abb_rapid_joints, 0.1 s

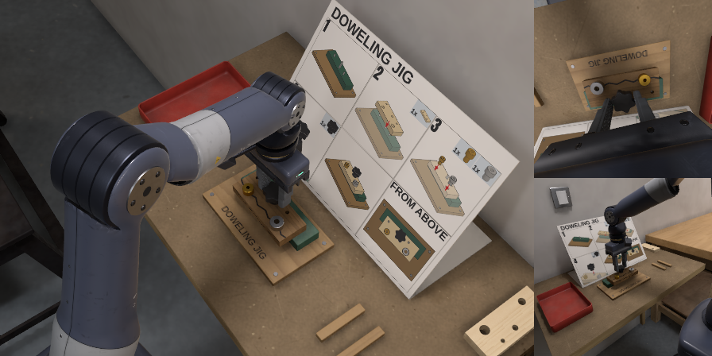R joints -11 27 87 0 65 -168, 486 85 84, 0 0 -100, 2 100 0, 40. Torso joints 403. Base. Camera 29 -389 1055, 39 42 -82, 73 -68 0
MoveAbsJ [-11.1,27.3,87.4,0.1,65.3,-167.6], vmax, fine, tool0;
g_MoveTo 39.8;
Set_torso [403.1];
Set_base [0.0,0.0,0.0];

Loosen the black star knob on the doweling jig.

MoveAbsJ [-11.0,27.1,87.6,0.4,65.1,-167.8], vmax, fine, tool0;
g_MoveTo 54.8;
